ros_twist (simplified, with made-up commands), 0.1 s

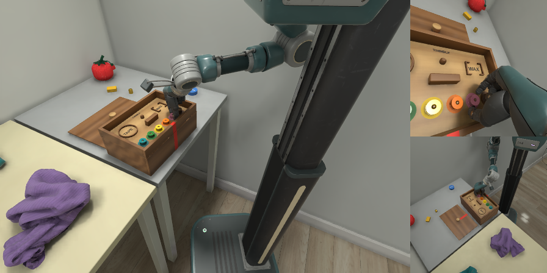R 242 -242 101, 0 0 -100, 35 -94 0, 17, tips 15 25 124, 15 68 125, 6 45 65, -10 42 58, -22 41 52. Base. Camera 190 375 550, -8 -74 -67, -100 8 3

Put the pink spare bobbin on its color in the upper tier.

twist: {linear: {x: -0.014, y: -0.058, z: 0.099}, angular: {x: 0.01, y: 0.00, z: -0.13}}
gripper: {position: 0.018}
thumb: {thumb_x: 0.001, thumb_y: -0.023, thumb_z: 0.000}
index: {index_x: -0.003, index_y: 0.017, index_z: 0.000}
middle: {middle_x: 0.000, middle_y: 0.003, middle_z: 0.016}
ring: {ring_x: 0.001, ring_y: -0.002, ring_z: 0.019}
little: {little_x: 0.000, little_y: 0.000, little_z: 0.000}
cmd_vel: {linear: {x: 0.000, y: 0.000}, angular: {z: 0.00}}
